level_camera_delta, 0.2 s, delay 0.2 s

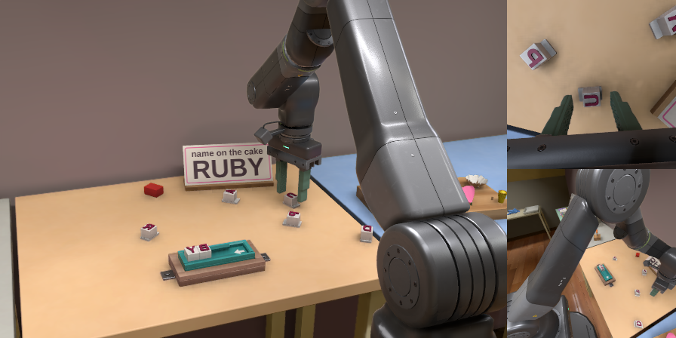R 96 555 1155, 0 100 -1, -70 0 71, 49. Base. Camera 587, 1 40 92, 100 -3 0

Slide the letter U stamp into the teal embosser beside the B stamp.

R500508499500500500460 B500500500
